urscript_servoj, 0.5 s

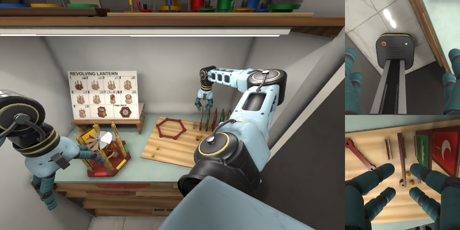R joints 51 110 -71 73 -77 74 -47, 247 -721 1002, -1 -8 -100, -98 -21 3, 18, tips 19 -17 131, 19 17 131, -19 17 131, -19 -18 131. L joints 99 2 -82 84 -82 99 -6, 403 -80 1114, 0 0 -100, 0 -100 0, 112, tips 19 66 131, 19 -66 131, -19 -66 131, -19 66 131. Torso joints 747. Base. Head -60 39. Camera 96 -78 1458, 39 -67 -63, -86 -50 0
servoj([0.8882, 1.9166, -1.2341, 1.2802, -1.3387, 1.2996, -0.8275]) # right
rq_move(213) # right
set_thumb([0.019, -0.017, 0.131]) # right
set_index([0.019, 0.017, 0.131]) # right
set_middle([-0.019, 0.017, 0.131]) # right
set_ring([-0.019, -0.018, 0.131]) # right
servoj([1.7325, 0.0331, -1.4318, 1.4703, -1.4227, 1.7279, -0.1107]) # left
rq_move(0) # left
set_thumb([0.019, 0.066, 0.131]) # left
set_index([0.019, -0.066, 0.131]) # left
set_middle([-0.019, -0.066, 0.131]) # left
set_ring([-0.019, 0.066, 0.131]) # left
set_torso([0.747])
set_base([0.000, 0.000, 0.0000])
set_head([-1.0435, 0.6841])

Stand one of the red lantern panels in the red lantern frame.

servoj([0.8892, 1.8834, -1.2612, 1.1946, -1.3269, 1.2704, -0.9895]) # right
set_ring([-0.019, -0.017, 0.131]) # right
set_base([0.000, 0.000, -0.0002])
set_head([-1.0409, 0.6850])
